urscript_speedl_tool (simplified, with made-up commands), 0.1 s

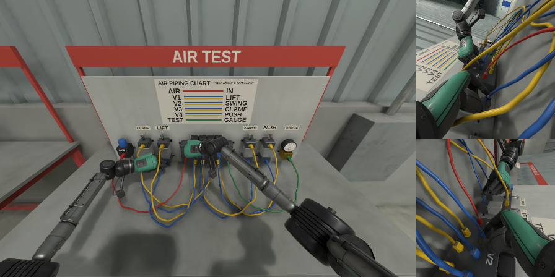R -69 438 534, 1 70 72, -100 1 0, 2, tips 20 34 124, 16 56 125, 7 45 63, -10 43 56, -22 42 51. L -222 487 499, 34 70 63, -88 47 -4, 2, tips 11 -33 125, 16 -57 126, 7 -45 63, -10 -43 56, -22 -42 51. Base. Head 0 30. Camera 1396, 0 54 84, 100 0 0

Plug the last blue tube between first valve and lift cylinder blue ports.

right: speedl(in_tool([0.000, 0.000, 0.000, 0.00, 0.00, 0.00]), a=5)
right: rq_move(255)
right: set_thumb([0.000, 0.000, 0.000])
right: set_index([0.000, 0.000, 0.000])
right: set_middle([0.000, 0.000, 0.000])
right: set_ring([0.000, 0.000, 0.000])
right: set_little([0.000, 0.000, 0.000])
left: speedl(in_tool([-0.014, 0.000, 0.015, 0.00, 0.00, 0.00]), a=5)
left: rq_move(255)
left: set_thumb([0.000, 0.028, 0.009])
left: set_index([-0.007, -0.021, 0.010])
left: set_middle([0.000, 0.000, 0.000])
left: set_ring([0.000, 0.000, 0.000])
left: set_little([0.000, 0.000, 0.000])
set_base([0.000, 0.000, 0.00])
set_head([0.00, 0.00])
